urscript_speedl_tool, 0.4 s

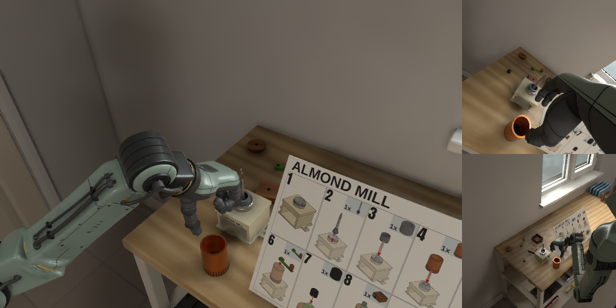R -73 564 523, 0 100 0, 64 -1 77, 65, tips 19 14 149, 31 98 150, 8 98 150, -13 48 79. Camera 727, -4 62 78, 100 6 0

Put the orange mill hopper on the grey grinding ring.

speedl(in_tool([-0.001, -0.010, 0.084, 0.00, 0.00, 0.01]), a=5)
rq_move(97)
set_thumb([0.000, -0.008, 0.000])
set_index([0.000, 0.008, 0.000])
set_middle([0.000, 0.008, 0.000])
set_ring([0.000, 0.000, 0.000])
